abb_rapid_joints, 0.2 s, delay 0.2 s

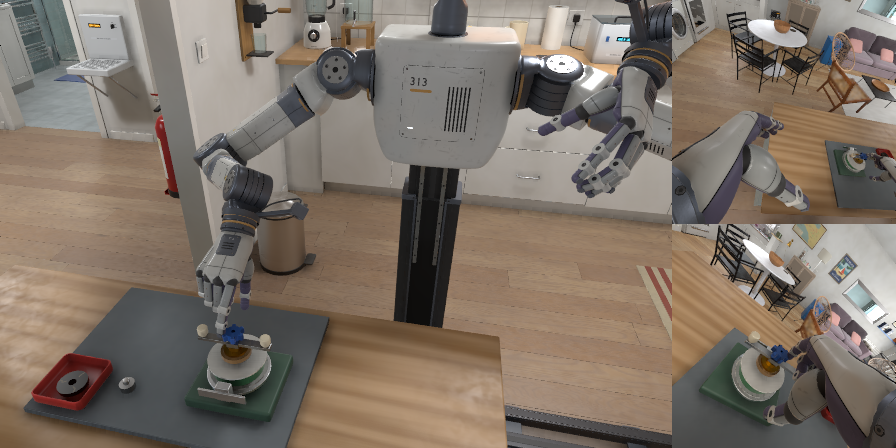R joints 26 53 -28 115 29 -65 41, 581 -297 129, 24 0 -97, 97 1 24, 52, tips 15 3 124, 13 97 124, 7 43 74, -10 40 66, -21 39 60. L joints 68 57 -27 126 81 -89 96, 478 176 425, 10 -73 -67, -94 -30 18, 96, tips 15 12 123, 21 -106 124, 4 -106 125, -13 -107 122, -28 -104 102. Torso joints 778. Base. Camera 1140 15 702, -82 -20 -54, -22 97 -1
T_ROB_R: MoveAbsJ [25.8,53.1,-28.0,115.2,29.1,-65.2,40.7], vmax, fine, tool0;
T_ROB_R: g_MoveTo 52.3;
T_ROB_R: Set_thumb [14.6,2.9,124.4];
T_ROB_R: Set_index [13.5,97.3,123.8];
T_ROB_R: Set_middle [6.5,43.3,73.8];
T_ROB_R: Set_ring [-9.8,40.4,66.1];
T_ROB_R: Set_little [-21.4,39.1,59.6];
T_ROB_L: MoveAbsJ [68.0,57.1,-26.6,125.7,81.3,-89.4,96.2], vmax, fine, tool0;
T_ROB_L: g_MoveTo 96.0;
T_ROB_L: Set_thumb [15.0,12.0,123.1];
T_ROB_L: Set_index [21.1,-105.6,124.2];
T_ROB_L: Set_middle [4.0,-106.2,125.3];
T_ROB_L: Set_ring [-12.6,-106.9,121.5];
T_ROB_L: Set_little [-28.1,-104.4,102.2];
Set_torso [777.8];
Set_base [0.0,0.0,0.0];

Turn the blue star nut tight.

T_ROB_R: MoveAbsJ [25.1,51.5,-29.0,119.3,25.9,-69.1,43.4], vmax, fine, tool0;
T_ROB_R: g_MoveTo 47.5;
T_ROB_R: Set_thumb [14.7,3.0,124.4];
T_ROB_R: Set_index [14.8,87.3,125.7];
T_ROB_R: Set_middle [6.5,43.2,73.8];
T_ROB_R: Set_ring [-9.9,40.2,65.5];
T_ROB_R: Set_little [-21.0,39.3,59.2];
T_ROB_L: MoveAbsJ [67.3,57.7,-26.2,125.3,81.6,-88.8,95.5], vmax, fine, tool0;
Set_base [0.0,-0.1,0.0];
